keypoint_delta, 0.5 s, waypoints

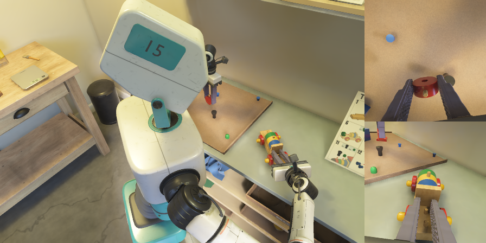R 285 932 700, -7 42 90, 100 0 7, 20. L 34 898 1043, -1 100 1, 54 1 -84, 46. Base. Camera 987, -8 70 71, 99 12 0

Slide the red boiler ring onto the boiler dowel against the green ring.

R500500500 L616479415515500531485501467
